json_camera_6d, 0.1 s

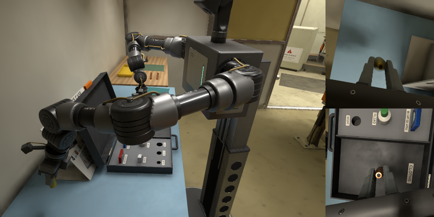R -110 31 1127, 7 99 16, -96 11 -27, 17. L -396 248 700, -37 81 44, 1 -47 88, 23. Base. Camera 697, 3 -88 -47
{"right": {"position": [-0.110, 0.031, 1.127], "rotation": [0.286, 0.131, -0.949, -0.956, 0.110, -0.272], "gripper": 0.017}, "left": {"position": [-0.396, 0.248, 0.700], "rotation": [-0.928, -0.335, -0.165, 0.015, -0.473, 0.881], "gripper": 0.023}, "base": [0.000, 0.000, 0.000]}

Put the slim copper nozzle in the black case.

{"right": {"position": [-0.091, 0.058, 1.075], "rotation": [0.325, 0.127, -0.937, -0.942, 0.130, -0.309], "gripper": 0.000}, "left": {"position": [-0.395, 0.248, 0.700], "rotation": [-0.927, -0.336, -0.166, 0.014, -0.472, 0.881], "gripper": 0.000}, "base": [0.000, 0.000, 0.000]}
